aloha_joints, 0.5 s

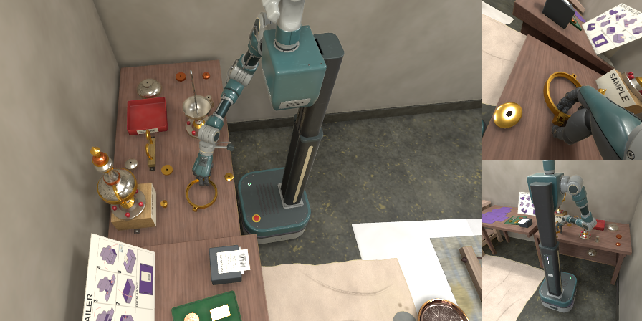R joints 13 21 -59 91 29 -44 -11, 363 79 735, 0 0 -100, 45 89 0, 30, tips 15 24 125, 23 69 126, 6 69 126, -10 41 66, -22 40 60. Torso joints 814. Base. Camera 345 866 2165, -9 -51 -86, -99 17 0
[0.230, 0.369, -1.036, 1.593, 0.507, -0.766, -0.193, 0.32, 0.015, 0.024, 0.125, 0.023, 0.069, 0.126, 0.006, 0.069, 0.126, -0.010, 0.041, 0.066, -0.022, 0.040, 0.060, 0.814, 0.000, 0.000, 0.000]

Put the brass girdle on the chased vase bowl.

[0.229, 0.368, -1.036, 1.590, 0.507, -0.762, -0.194, 0.09, 0.017, 0.051, 0.116, 0.022, 0.052, 0.122, 0.006, 0.055, 0.121, -0.010, 0.041, 0.063, -0.021, 0.040, 0.056, 0.813, 0.000, 0.000, 0.000]
